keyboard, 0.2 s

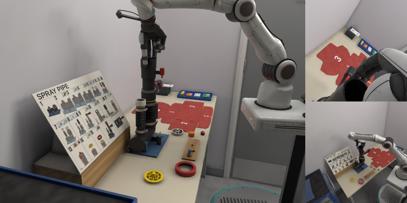R -18 178 1134, 0 100 -1, 27 1 96, 67, tips 22 22 177, 34 111 178, 9 111 178, -14 61 79, -31 59 72. Base. Camera 586, 0 32 95, 100 -1 0

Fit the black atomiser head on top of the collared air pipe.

> f3 x15
